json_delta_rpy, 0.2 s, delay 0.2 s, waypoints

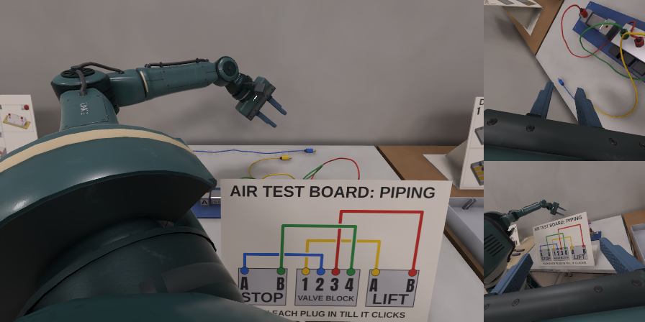R 352 -298 335, 20 98 -10, 96 -21 -16, 110. L 496 490 226, 66 -35 -67, -70 6 -71, 36. Base. Head 55 40. Camera 78 70 543, 43 63 -64, 82 -57 0

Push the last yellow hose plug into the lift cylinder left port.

{"right": {"position": {"x": -0.2, "y": -0.1, "z": 0.7}}, "left": {"position": {"x": 41.7, "y": 7.7, "z": -40.0}, "rotation": {"roll": -18.1, "pitch": 12.9, "yaw": 21.4}}, "head": {"pan": -0.1, "tilt": 0.0}}
